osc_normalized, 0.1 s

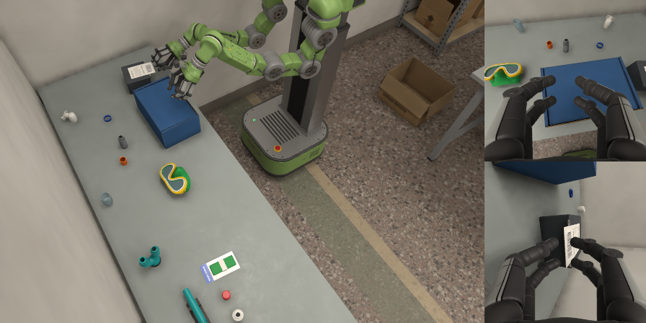R 632 -265 82, 93 0 -36, 36 -9 93, 16, tips 18 -17 145, 18 15 145, -18 16 145, -18 -16 145. L 683 78 235, 66 -11 -74, -16 -99 0, 28, tips 18 22 147, 18 -22 147, -18 -22 147, -18 22 147. Base. Camera 1032 1111 1378, -29 -45 -84, -85 53 1

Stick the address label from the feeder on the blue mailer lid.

[0.041, -0.008, -0.005, -0.001, -0.002, 0.006, 0.63, 0.000, 0.000, 0.000, 0.000, 0.000, 0.000, 0.000, 0.000, 0.000, 0.000, 0.000, 0.000, 0.000, 0.000, 0.000, 0.000, 0.000, 0.000, 0.56, 0.000, 0.000, 0.000, 0.000, 0.000, 0.000, 0.000, 0.000, 0.000, 0.000, 0.000, 0.000, 0.000, 0.000, 0.000]
